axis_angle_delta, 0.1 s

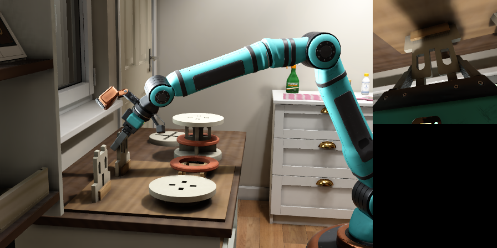R 844 498 108, 59 17 -79, -29 96 0, 96. Camera -46 1871 515, 42 -89 -21, -90 -43 1

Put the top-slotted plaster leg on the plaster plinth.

position: 0.0 -0.1 3.4; rotation: 0.80 0.60 0.02 0.2; gripper: 8.6
